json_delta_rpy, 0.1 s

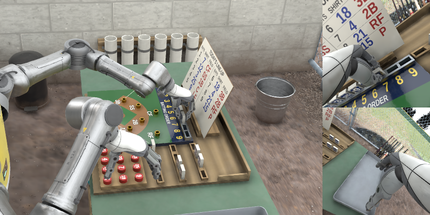R 494 -301 1190, 0 0 -100, 100 0 0, 104, tips 9 -10 133, 25 112 135, 7 113 135, -11 113 131. L 787 285 917, 5 -1 -100, -100 0 -5, 7, tips 17 -38 134, 25 -61 136, 7 -61 135, -11 -46 60. Base. Camera 363 -1216 2039, 18 80 -57, 98 -18 5

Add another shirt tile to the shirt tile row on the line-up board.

{"left": {"position": {"x": 0.0, "y": -0.3, "z": 0.1}, "grip": 0.00, "thumb": {"thumb_x": 0.0, "thumb_y": 11.0, "thumb_z": 3.0}, "index": {"index_x": 1.0, "index_y": -5.0, "index_z": 2.0}, "middle": {"middle_x": 1.0, "middle_y": -5.0, "middle_z": 2.0}}}
